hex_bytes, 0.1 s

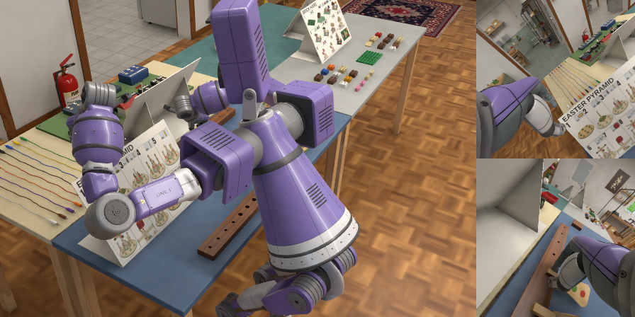R -167 1120 1749, -5 99 9, 53 -5 85, 7, tips 15 30 124, 16 59 126, 7 43 74, -10 40 66. L -402 778 1150, 0 100 0, 77 0 -64, 24, tips 15 -19 124, 15 -75 126, 6 -43 74, -10 -40 66. Base. Camera 1167, 0 58 81, 100 0 0

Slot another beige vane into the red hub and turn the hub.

800800800800800800FFF80180F8008037E6801800800800800800800800800800800800800BF6800800800800800800800800800800800800800800800
